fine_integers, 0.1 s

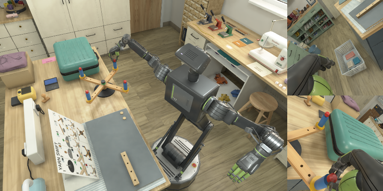R 103 -729 168, 3 -2 -100, 70 -71 3, 14, tips 14 32 125, 24 61 126, 6 60 125, -11 43 56, -22 42 51. L 199 473 206, 0 1 -100, -98 17 0, 96, tips 15 12 123, 21 -106 124, 4 -106 125, -13 -107 122, -28 -104 102. Base. Camera 814 460 1150, -46 -52 -72, -75 66 0
10315,-72860,16845,28837,11762,402,1357,1448,3221,12450,2376,6121,12599,595,6034,12540,-1050,4282,5612,-2203,4187,5059,19910,47341,20626,-20163,24042,85,9600,1507,1200,12308,2109,-10566,12424,400,-10619,12530,-1253,-10690,12154,-2813,-10437,10222,0,0,0

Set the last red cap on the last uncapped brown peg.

10300,-72863,16809,28841,11758,406,13,1647,4388,12121,2247,5303,12354,570,5669,12337,-1071,4304,5613,-2142,4142,5096,19907,47319,20635,-20169,24050,82,9600,1506,1200,12308,2109,-10564,12424,400,-10617,12530,-1253,-10291,12204,-2813,-10436,10223,-3,-10,0
